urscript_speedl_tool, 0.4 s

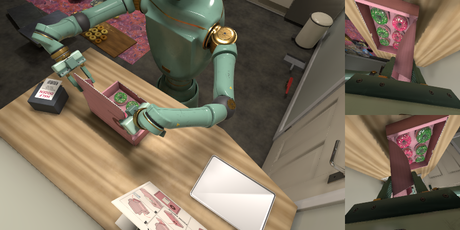R -290 673 538, 54 75 -39, 63 -4 78, 49. L -112 672 393, -51 74 44, -62 4 -78, 40. Base. Camera 873, 7 85 52, 100 -8 0

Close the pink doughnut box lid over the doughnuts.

speedl(in_tool([-0.021, 0.000, 0.003, 0.00, 0.00, 0.00]), a=5) # right
rq_move(152) # right
speedl(in_tool([-0.020, 0.000, 0.004, -0.01, 0.00, 0.01]), a=5) # left
rq_move(178) # left
set_base([0.000, 0.000, 0.000])
